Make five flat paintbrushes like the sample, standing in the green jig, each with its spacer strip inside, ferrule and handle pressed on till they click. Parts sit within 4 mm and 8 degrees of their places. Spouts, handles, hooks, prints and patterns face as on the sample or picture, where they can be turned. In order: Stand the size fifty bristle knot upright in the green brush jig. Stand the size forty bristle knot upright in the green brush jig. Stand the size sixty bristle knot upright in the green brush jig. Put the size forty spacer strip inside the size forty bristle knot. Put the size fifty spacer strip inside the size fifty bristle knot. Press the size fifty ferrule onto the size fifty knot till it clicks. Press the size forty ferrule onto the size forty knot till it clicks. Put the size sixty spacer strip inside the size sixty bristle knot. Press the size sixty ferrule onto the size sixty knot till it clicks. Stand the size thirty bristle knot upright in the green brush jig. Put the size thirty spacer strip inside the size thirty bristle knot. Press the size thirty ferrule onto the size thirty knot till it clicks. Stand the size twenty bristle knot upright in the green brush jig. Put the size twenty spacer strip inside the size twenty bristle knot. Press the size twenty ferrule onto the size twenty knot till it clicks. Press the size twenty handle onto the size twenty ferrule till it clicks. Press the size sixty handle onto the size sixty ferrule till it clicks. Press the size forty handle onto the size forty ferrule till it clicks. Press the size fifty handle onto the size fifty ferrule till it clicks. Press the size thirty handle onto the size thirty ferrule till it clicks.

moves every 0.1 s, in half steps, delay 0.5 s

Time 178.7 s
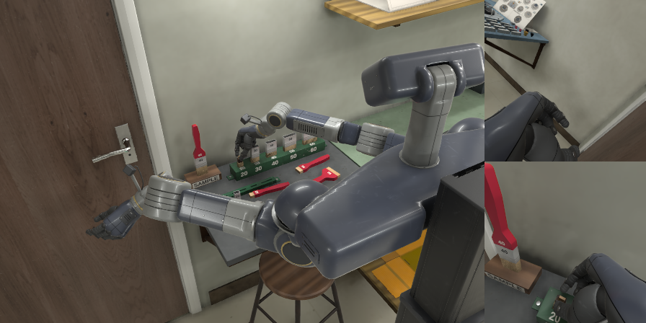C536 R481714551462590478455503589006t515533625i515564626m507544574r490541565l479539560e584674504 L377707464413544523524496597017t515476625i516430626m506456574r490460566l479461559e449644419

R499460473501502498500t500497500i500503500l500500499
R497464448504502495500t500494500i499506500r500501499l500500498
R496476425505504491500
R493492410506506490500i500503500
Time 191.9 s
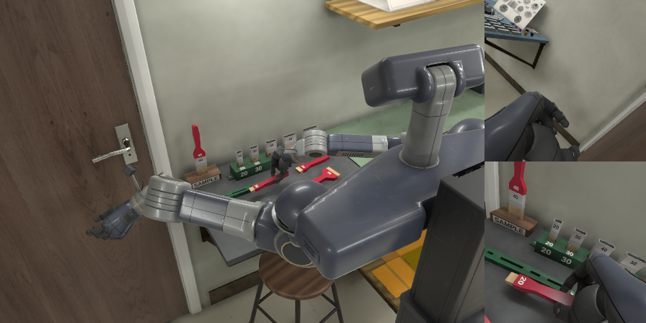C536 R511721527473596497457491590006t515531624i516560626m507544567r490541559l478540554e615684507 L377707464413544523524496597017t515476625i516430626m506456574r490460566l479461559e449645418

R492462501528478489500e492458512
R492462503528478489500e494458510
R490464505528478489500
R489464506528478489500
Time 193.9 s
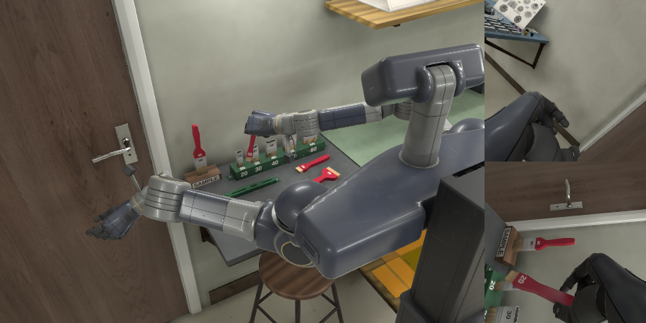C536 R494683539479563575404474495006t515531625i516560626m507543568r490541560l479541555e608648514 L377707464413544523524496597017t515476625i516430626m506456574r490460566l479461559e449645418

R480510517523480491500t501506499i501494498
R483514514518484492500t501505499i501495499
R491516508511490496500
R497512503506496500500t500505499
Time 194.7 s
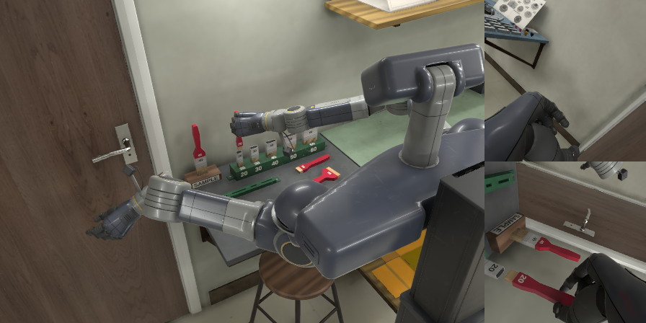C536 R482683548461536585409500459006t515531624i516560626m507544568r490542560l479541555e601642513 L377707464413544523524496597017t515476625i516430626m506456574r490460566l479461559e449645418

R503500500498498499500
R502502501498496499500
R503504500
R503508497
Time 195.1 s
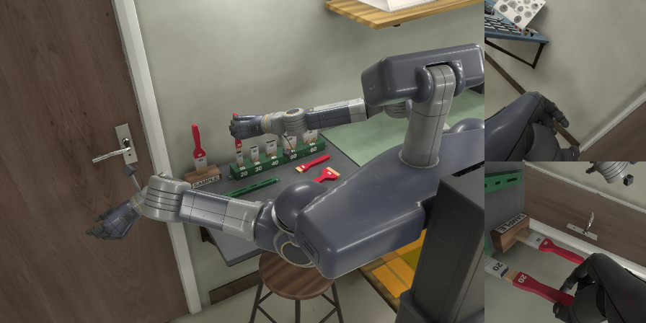C536 R481685549460534585410502457006t515531624i516560626m507544568r490542560l479541555e601645513 L377707464413544523524496597017t515476625i516430626m506456574r490460566l479461559e449644418

R504510498
R503512500
R503518500
R503520497
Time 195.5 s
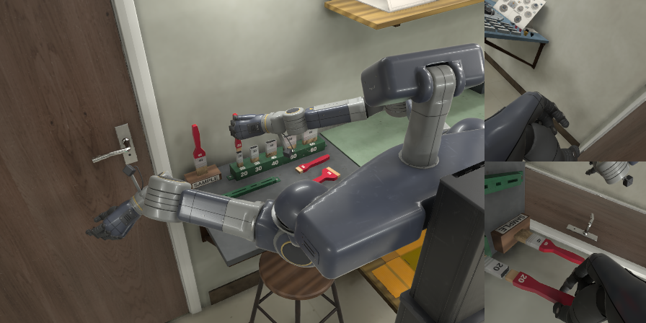C536 R481685549459535584410502456006t515531624i516560626m507544568r490542560l479541555e600644513 L377707464413544523524496597017t515476625i516430626m506456574r490460566l479461559e449644418

R504512498
R503502500
hold
hold
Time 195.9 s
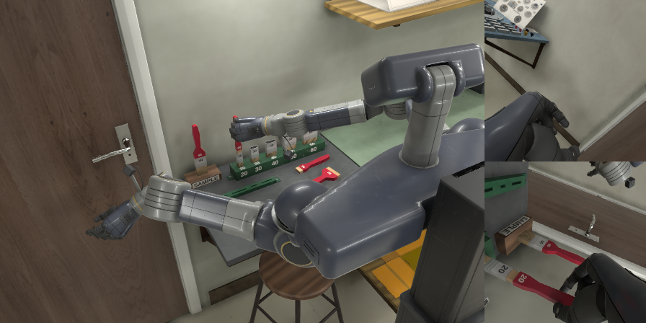C536 R481688549459535584410502456006t515531624i516560626m507544568r490542560l479541555e601647513 L377707464413544523524496597017t515476625i516430626m506456574r490460566l479461559e449645418

R503504500t501509498i501491498r500500501
R503510500t502515495i502486495m500500499r500500499l500500499
R503516500t504521492i504479491m500500498r500500498l500500498
R503522500498500499500t505525490i505475489m500500497
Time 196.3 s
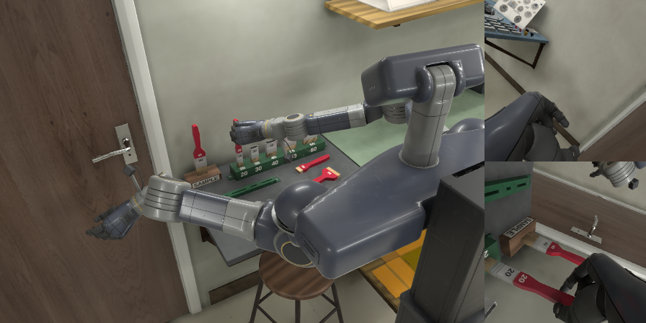C536 R481690549459534584410502455006t515531624i516560626m507544568r490542560l479541555e601650513 L377707464413544523524496597017t515476625i516430626m506456574r490460566l479461559e449644418

R503524500t506527489i505473487m500500497r500501498l500501498
R503524500t507530487i506470485r500501498
R504522501t508532485i507467482m500501498
Rt508532485l500500499
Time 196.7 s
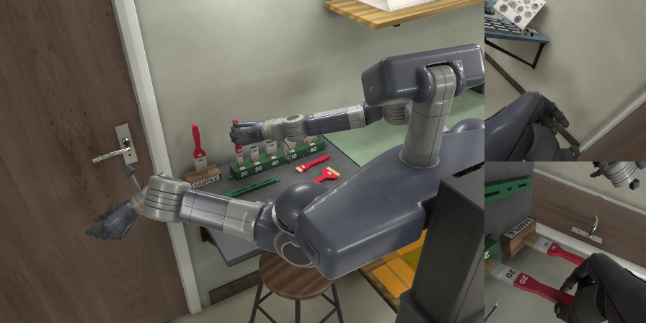C536 R481691549459534584411502455005t513532624i516559626m507544567r490542560l479541554e601651513 L377707464413544523524496597017t515476625i516430626m506456574r490460566l479461559e449645418

Rr500501499
hold
hold
R504514501
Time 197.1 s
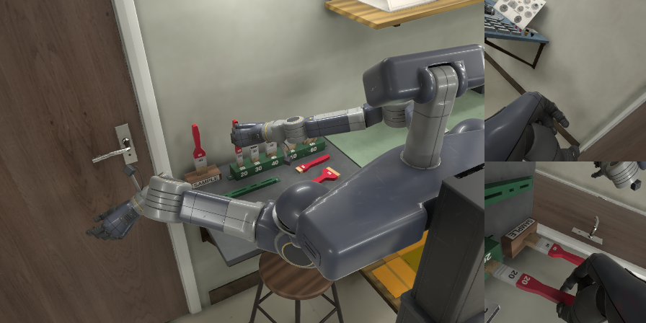C536 R481692549458534584411501455004t511533623i516559625m507545564r490542557l478542552e600653513 L377706464413544523524496597017t515476625i516430626m506456574r490460566l479461559e449645419

R504510501t507524491i505474488
R504506501t502509498i502491497
R503502500498500499500t500499500i500501500
Rt500498500i500502500
R504500498t500497500i499502500
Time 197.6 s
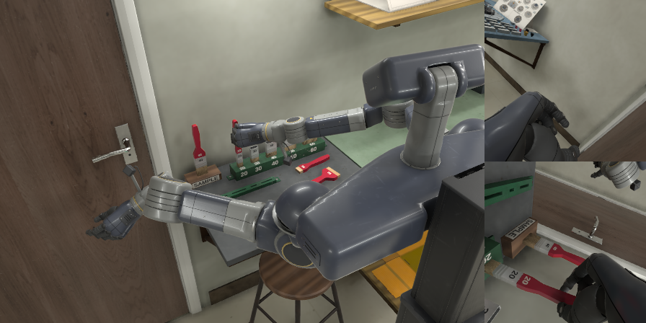C536 R481692549458534584411501455004t510534623i516559625m507545563r490543556l478541551e601654513 L377707464413544523524496597017t515476625i516430626m506456574r490460566l479461559e449645419

Rt500497500i499503500
hold
Rt502498500i500502500m500500502r500499502l500499501
Rt504499501m500498507r500498506l501498505
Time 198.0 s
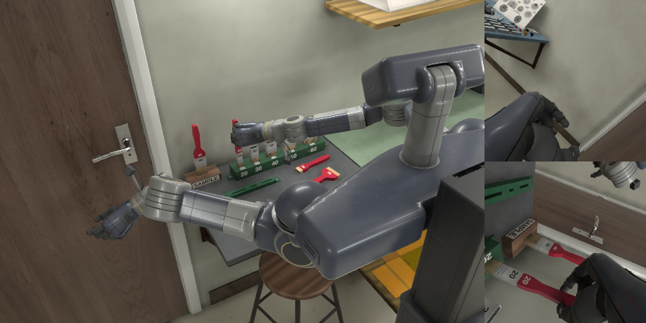C536 R481692549459535584411501455007t510532624i516561626m507545563r490543556l478541551e601652513 L377707464413544523524496597017t515476625i516430626m506456574r490460566l479461559e449645419

Rm500499504r500499504l500499504
Rt503497501i500504500m499499506r500497504l501499503
Rt502497500m499501504r500498504l500500502
hold
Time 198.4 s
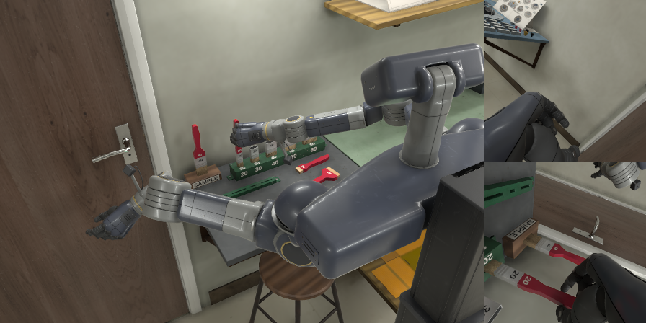C536 R481692549459535584411502455011t510529623i515564626m507545563r490543556l478541551e601652513 L377707464413544523524496597017t515476625i516430626m506456574r490460566l479461559e449644418

Rm500500502l500500502
Rm500500502r500500502
Rl501500502
R501500498m500500502r500501501
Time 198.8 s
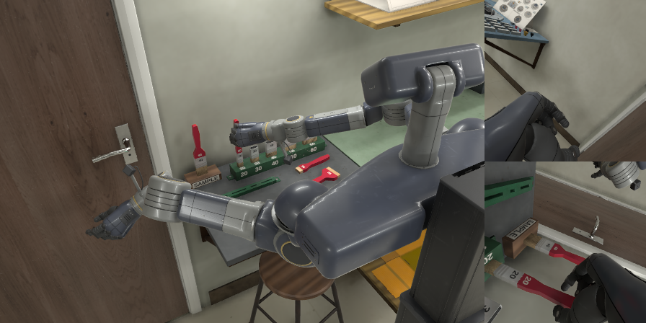C536 R481692549459535584411502455014t514527625i515567626m506544570r490540562l478539555e601652513 L377707464413544523524496597017t515476625i516430626m506456574r490460566l479461559e449644418

R501504498
R503510500l500500501
R506516500
R506520500500502503500
R503520500
R503518500t500504500i500493499
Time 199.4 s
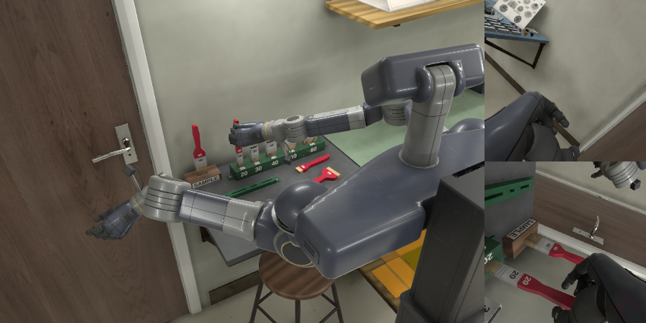C536 R481692549459535584411502455017t515525624i515569626m506544573r490540566l479539559e601652513 L377707464413544523524496597017t515476625i516430626m506456574r490460566l479461559e449644418

R503510497
R503506497500500503500t500504500i500494500
Rt500504500i500496500
Ri500496500
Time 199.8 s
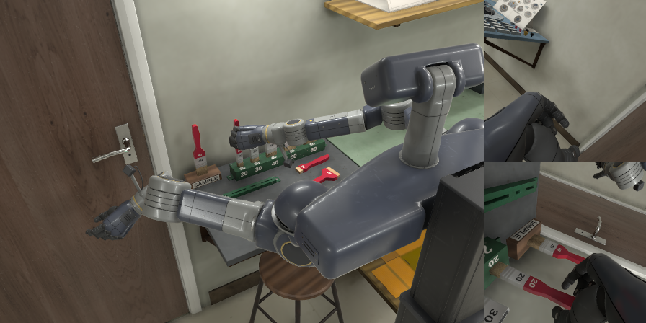C536 R481696549459535584410501456016t515525624i515569626m506544574r490540566l479539559e601657513 L377707464413544523524496597017t515476625i516430626m506456574r490460566l479461559e449644418

Rt500504500i501495500
R503498500t500504500i501495500
Rt500499500i500498500
Rt501512496i502488495m500500499r500500499l500500499
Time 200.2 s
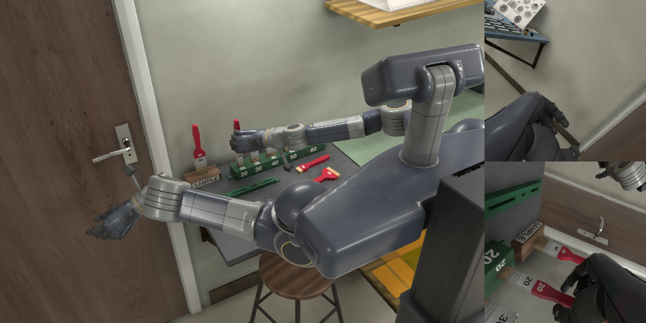C536 R481699549459534584410500456010t515529624i515563625m506544574r490540566l479539559e601662513 L377707464413544523524496597017t515476625i516430626m506456574r490460566l479461559e449644418

R504502498t503525490i505476489m500500497r500500497l500500497
R504510498t504534484i506469483
R503520500m500500497r500500497l501501497
R503534500m500500497r500500497
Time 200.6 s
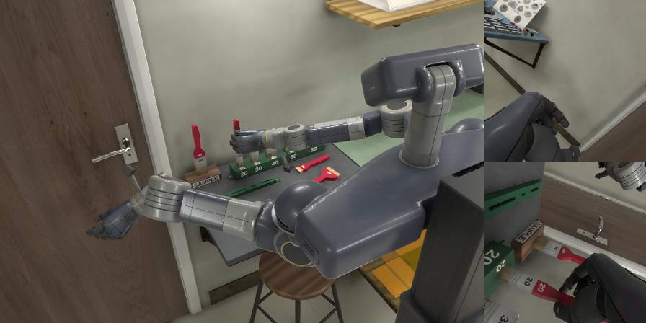C536 R481699549459534584410500456004t515532625i516559626m506544574r490540566l479539559e602662513 L377707464413544523524496597017t515476625i516430626m506456574r490460566l479461559e449644418

R503544500m500500497l501501498
R503546500i506468483m500500497r500500497l500500498
R503544503
Ri507468482m500500497r500500497l500500498
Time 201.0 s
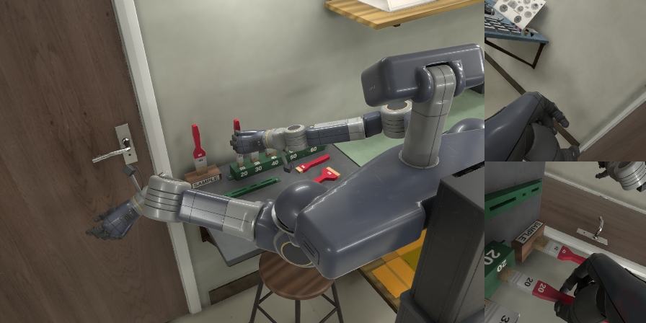C536 R481699549458534584410500456002t514534624i516557625m506544572r490540563l478539557e602663513 L377707464413544523524496597017t515476625i516430626m506456574r490460566l479461559e449644418

hold
Rt514530487m500500497r499501498l500501498
hold
R506536502m500500497
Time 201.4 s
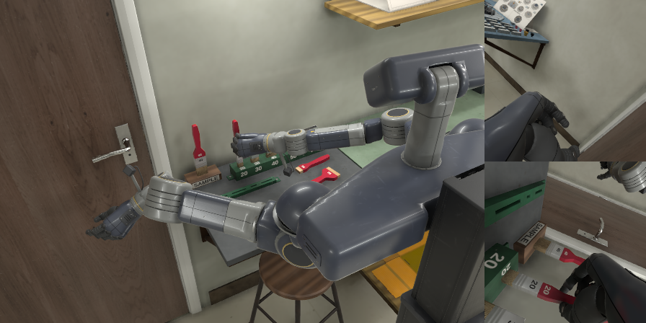C536 R481702548457532585410498456000t505536622i516558625m506544568r491540560l479540554e602669511 L378706463413544523524495597017t515476625i516430626m506456574r490460566l479461559e449645419

R506540502r500501499
R506542505
R506540505
R506536502r500502499
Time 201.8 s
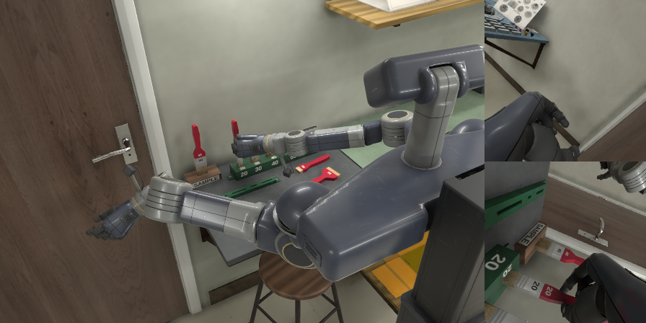C536 R481702549457532585410498456000t504536622i516558625m506545565r490541557l479541552e601670511 L377707464413544523524496597017t515476625i516430626m506456574r490460566l479461559e449645419

hold
R505536504
hold
hold
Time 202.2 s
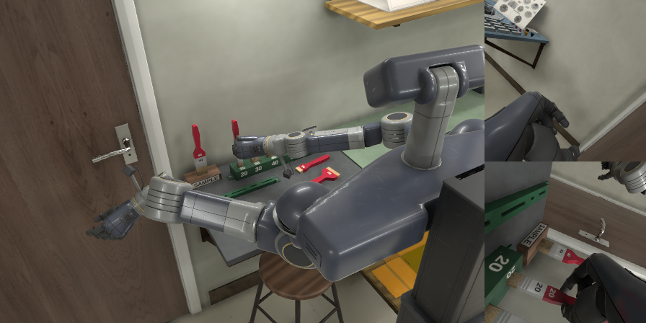C536 R481704549457532585410498456001t504536622i516558625m506545563r490542556l478541551e601671511 L377707464413544523524496597017t515476625i516430626m506456574r490460566l479461559e449645419

R506526505e495486503
R507518504t511523492i505474488e495476506
R505510504t504508498i502491497e496478505
R505502504t499499500i500501500e497482503
R504502501t499498500i500502500
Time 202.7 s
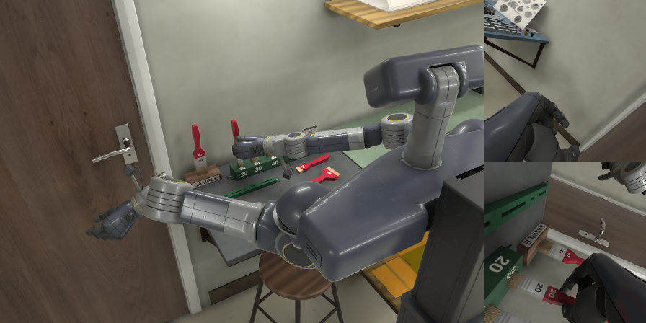C536 R481704549457532585410498456001t503536622i516558625m506545563r490543556l478541551e601672511 L377706464413544523524496597017t515476625i516430626m506456574r490460566l479461559e449645419

Rt499497500i499502500
Rt500497500i499503500
hold
Rt503499500m500500502r500499501l500499501
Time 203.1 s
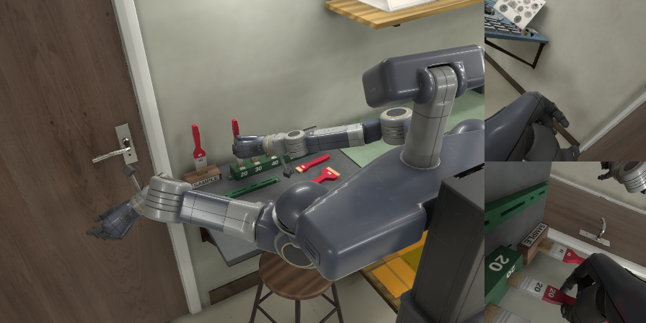C536 R481704549458533584410499456002t504535622i516559626m506545563r490543556l478541551e601668512 L377707464413544523524496597017t515476625i516430626m506456574r490460566l479461559e449645419

Rt507499501r500499502l500499504
Rt509500502m500500505r500498506l500499503
Rt508500501m500499504r500499504l501499506
Rt505500501m500499507r500499507
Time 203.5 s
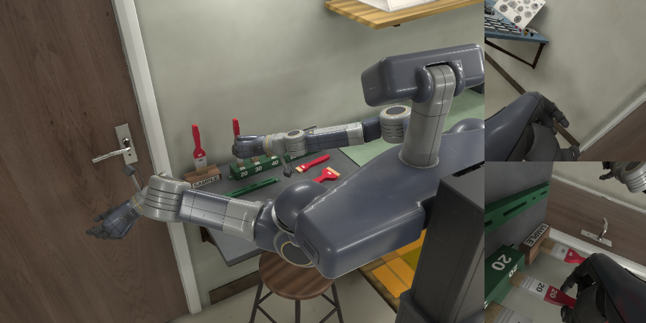C536 R481704549459534584410500456008t502531622i515563626m506545563r490543556l478541551e601667512 L377707464413544523524496597017t515476625i516430626m506456574r490460566l479461559e449644418

Rt503500500i500499499r500499505l501499504
Rm500500505r500499503
R505498494t501495500i500504500r500500501l500500501
R509496487i500505500r500500501
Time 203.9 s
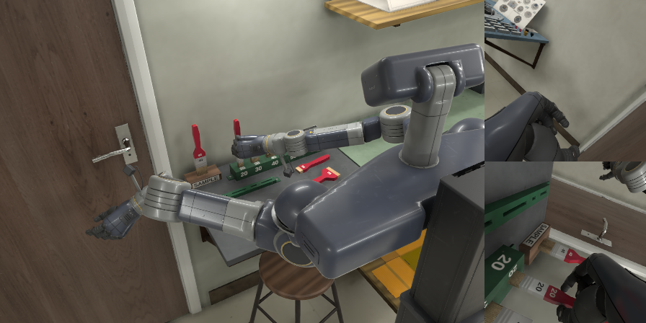C536 R481704549459534584410500456009t510530624i515564626m507544566r490541560l478540555e601666512 L377707464413544523524496597017t515476625i516430626m506456574r490460566l479461559e449644418

R518494476500502500500
R527492465497504500500m500500501
R537490466494510500500t501498500i500503500
R546490474490520502500
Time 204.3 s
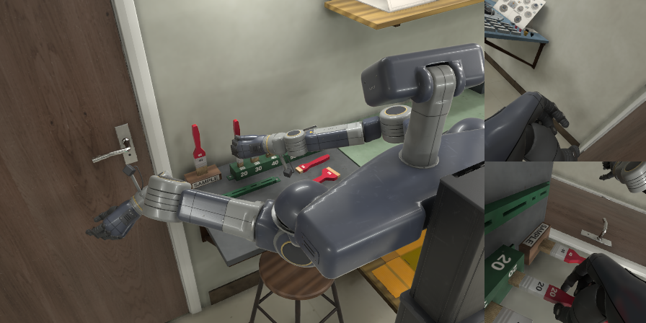C536 R481704549459534584410500456009t514530624i515564625m507543573r490540565l479539559e601666512 L377707464413544523524496597017t515476625i516430626m506456574r490460566l479461559e449644418

R554492483486526504500t500498500
R558494491483530504500
R558494494482532506500
R558496494482534506500
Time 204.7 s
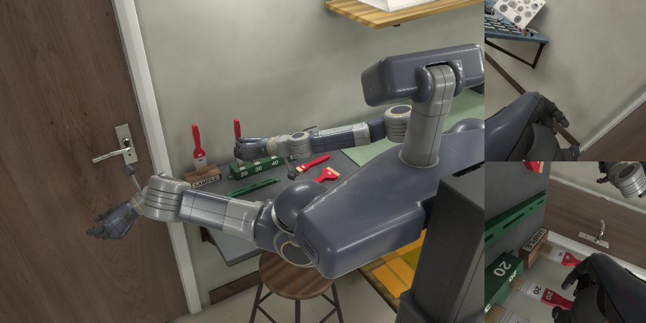C536 R487703543462536585409499460016t515525624i515569625m507543574r490540566l479539560e606667513 L377707464413544523524496597017t515476625i516430626m506456574r490460566l479461559e449644418

R559500496482534503500e513510498
R558502494483532504500e510508498
R558502494483532504500
R559504496482532503500
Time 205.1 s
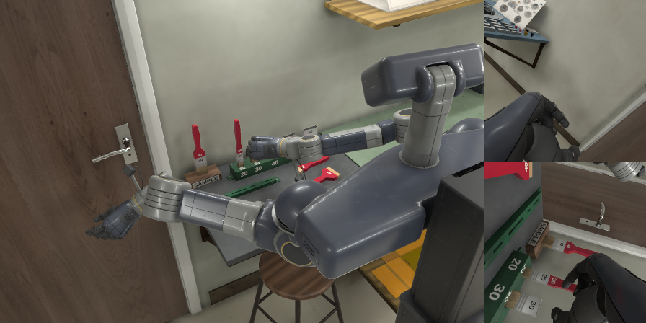C536 R498702540477544587403493478019t515523624i515571625m507543574r490540566l479539560e611669513 L377707464413544523524496597017t515476625i516430626m506456574r490460566l479461559e449644418

R558506497483532504500
R558510497483532504500
R556512496483532504500
R556514496483534504500e507512495
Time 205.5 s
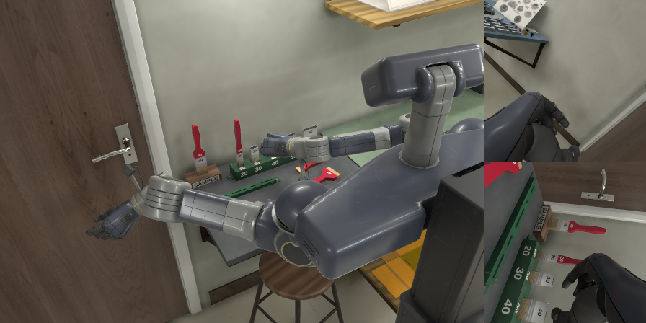C536 R511702539497555583401488504019t515523624i515571625m507543574r490540566l479539560e615672512 L377707464413544523524496597017t515476625i516430626m506456574r490460566l479461559e449645418

R555516497482534503500
R554518499482532503500
R554524499483532504500
R552528497483532504500
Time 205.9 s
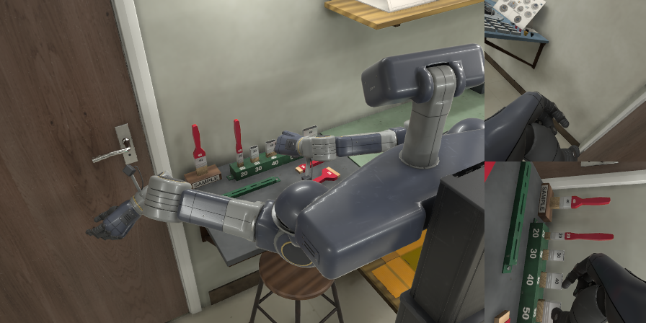C536 R525705538514567573406487530019t515523624i515571625m507543574r490540566l479539560e618677510 L377707464413544523524496597017t515476625i516430626m506456574r490460566l479461559e449645418

R549532498483532504500
R545536499483532504500
R540540500483530504500
R531542500487524502500e506518490
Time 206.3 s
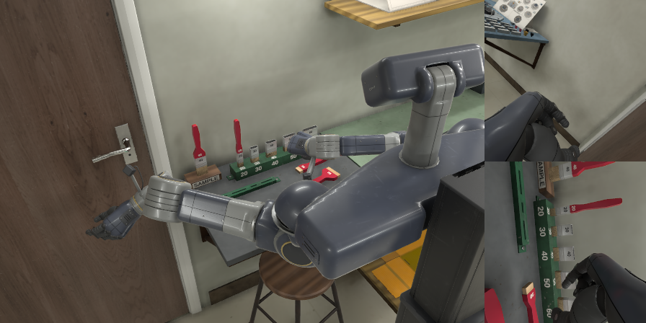C536 R537709537529576558417490555019t515523624i515571625m507543574r490540566l479539560e621680509 L377707464413544523524496597017t515476625i516430626m506456574r490460566l479461559e449645418

R521536500492516501500
R511526499
R504514498499502502500
R501506498
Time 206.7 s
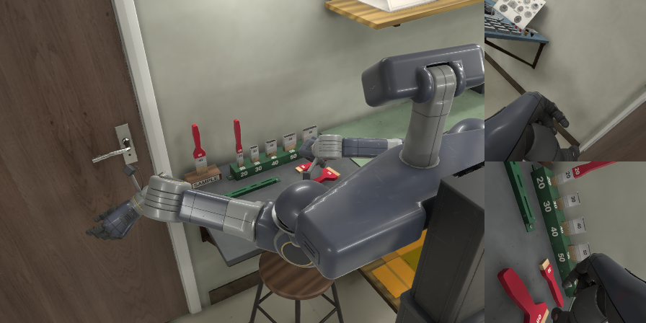C536 R548717536538584539433496574019t515523624i515571625m507543574r490540566l479539560e623687506 L377707464413544523524496597017t515476625i516430626m506456574r490460566l479461559e449645418

hold
hold
hold
R503502500
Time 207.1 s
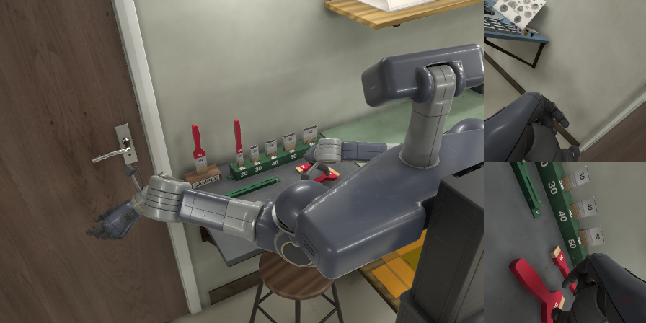C536 R552725536541586530441500581019t515523624i515571625m507543574r490540566l479539560e624690503 L377707464413544523524496597017t515476625i516430626m506456574r490460566l479461559e449645418

R503508500
R503518500
R503524500
R503524500
R503522500t500504500i500497500
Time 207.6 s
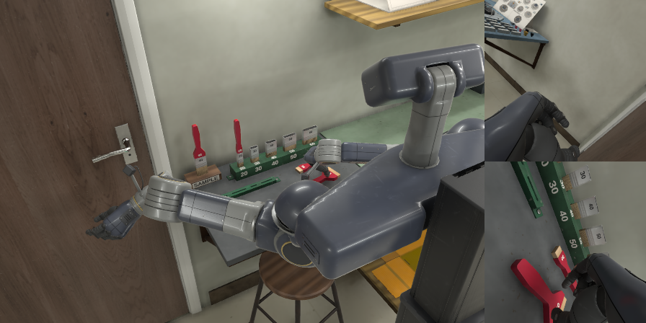C536 R552725536540587530441500581019t515523624i515571625m507543574r490540566l479539560e625691503 L377707464413544523524496597017t515476625i516430626m506456574r490460566l479461559e449645418

R501516498t500505500i500496500
R501508498i500496500
R501504498t500504500i500496500
Rt500503500i500496500
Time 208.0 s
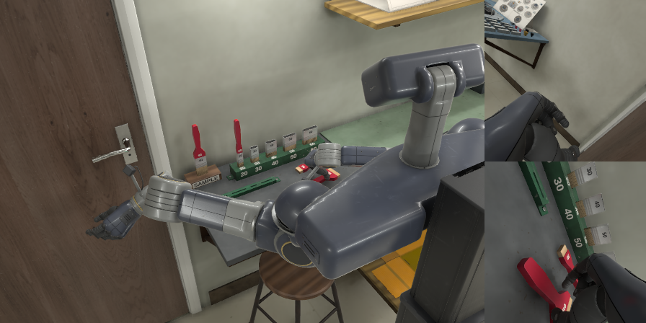C536 R552730536540587530441500581019t515523624i515571625m507543574r490540566l479539560e625692502 L377707464413544523524496597017t515476625i516430626m506456574r490460566l479461559e449645418

Rt500503500i500495500
Rt500503500i500495500
Rt500504500i500495500
Rt500504500i501494500
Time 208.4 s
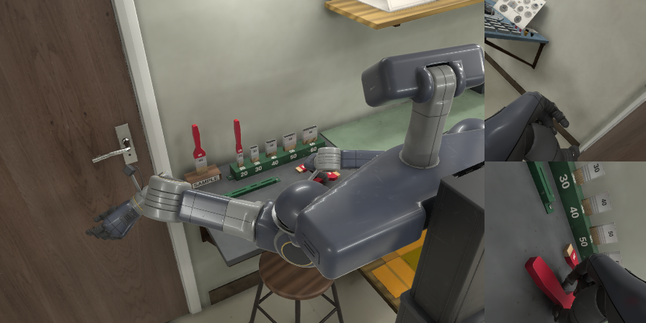C536 R552733536540587530441500581013t515528624i515567625m507543574r490540566l479539560e625694501 L377707464413544523524496597017t515476625i516430626m506456574r490460566l479461559e449645418

R503498500t501502499i501496498
R504490498t501506498i502492497m500500497r500500498l500500498
R503480500t501508497i501492497r500500497l501500497
R502464501502504504500t500505499i500496499m500500497e498484511
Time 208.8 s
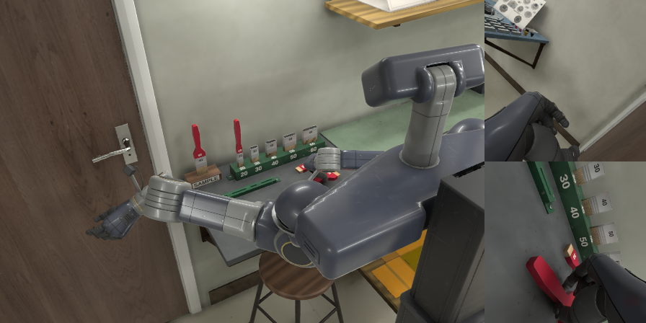C536 R552733536540587530441500581007t515531624i515563626m507543574r490540566l479539560e625694501 L377707464413544523524496597017t515476625i516430626m506456574r490460566l479461559e449645418

R502452501502508510500t500504499i500497499m500500497r500500497l501500497
R503450505504514517500t500503499m500500497
R505456510506518524500m500500497l500501498
R505460510506522526500t500504499r499501499
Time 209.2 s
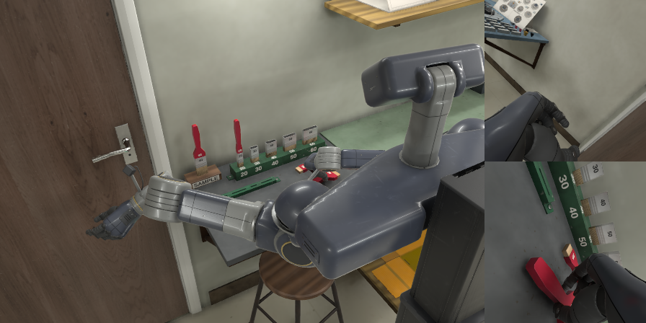C536 R552731536540587529441500581006t515531624i516560625m507543573r490540565l479539559e625694501 L377707464413544523524496597017t515476625i516430626m506456574r490460566l479461559e449645418

R504462511508522528500t500505499i500496499r499501499
R504462511508522528500t500506499i501495499m500500499r500501498l500501499
R505462512508524528500t500507498i501494498m500501498
R504464514509524529500t500508498i501493498m500500497r500501498l500501498e500504497
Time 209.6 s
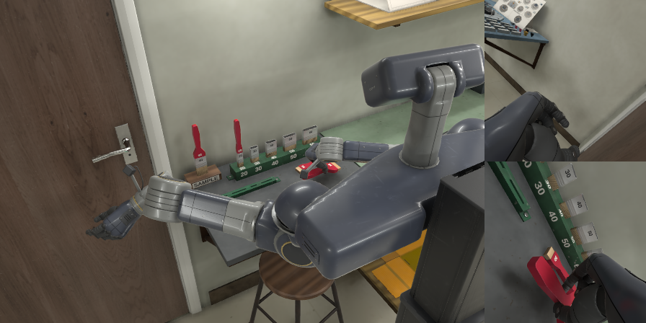C536 R552722537534590529448492585006t515531624i516561625m507544569r491540561l479539555e625692502 L377707464413544523524496597017t515476625i516430626m506456574r490460566l479461559e449645418

R503466515509522529500i501492498m500500497r500501498e500502497
R504466517508522528500t501508498m500500497r500501498l500500498
R503468515506522529500r500501498
R503468518506524529500m500501499l500500499
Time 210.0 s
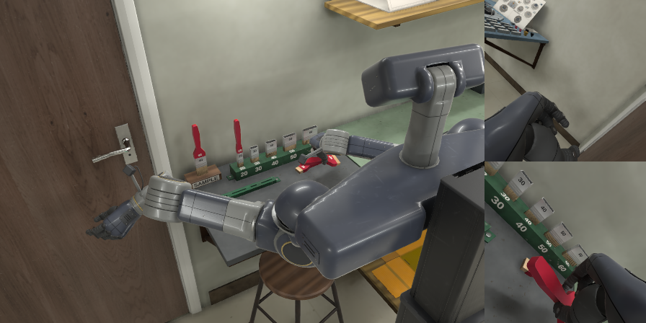C536 R552714540519594529467478592006t515531624i516561625m507544567r490541560l479541554e626694501 L377707464413544523524496597017t515476625i516430626m506456574r490460566l479461559e449645418

R503468521508524528500t501507498i501494498
R502472523508522528500t501504499i501496499m500500501
R502474523509522529500i500497499m499499502r500499502l501499502
R502474523509524529500t500503499m499499503
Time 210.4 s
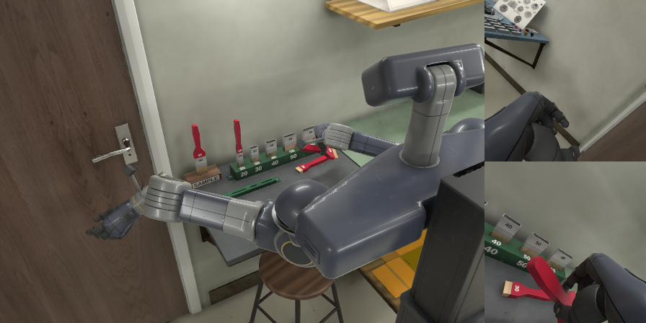C536 R551706544503594533490468594006t515532624i516561625m507544564r490542557l478541552e626695500 L377707464413544523524496597017t515476625i516430626m506456574r490460566l479461559e449645418

R502474525508524528500m500500503r500499503l501499502e487500502
R502478528508522528500l500500502e487498502
R499480528509522529500e486502501
R499482528508524531500
